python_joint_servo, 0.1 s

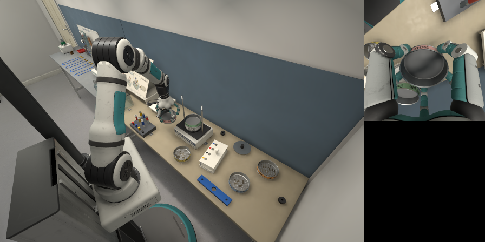R joints -44 33 104 0 42 26, 439 372 973, 1 1 -100, 95 32 1, 99, tips 0 -58 147, 54 -19 147, 34 45 147, -34 46 147, -55 -19 147. Torso joints 751. Base. Camera 139 -397 1696, 33 64 -69, 85 -53 -9
arm.servo_j([-0.773, 0.567, 1.824, 0.002, 0.740, 0.448])
arm.gripper.move(0.099)
arm.move_thumb(0.000, -0.058, 0.147)
arm.move_index(0.054, -0.019, 0.147)
arm.move_middle(0.034, 0.045, 0.147)
arm.move_ring(-0.034, 0.046, 0.147)
arm.move_little(-0.055, -0.019, 0.147)
torso.move(0.751)
base.move(0.000, 0.000, 0.000)

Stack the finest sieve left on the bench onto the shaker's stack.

arm.servo_j([-0.721, 0.476, 1.930, 0.005, 0.736, 0.442])
arm.gripper.move(0.084)
arm.move_thumb(0.000, -0.050, 0.146)
arm.move_index(0.034, -0.011, 0.143)
arm.move_middle(0.022, 0.030, 0.144)
arm.move_ring(-0.022, 0.030, 0.144)
arm.move_little(-0.035, -0.011, 0.144)
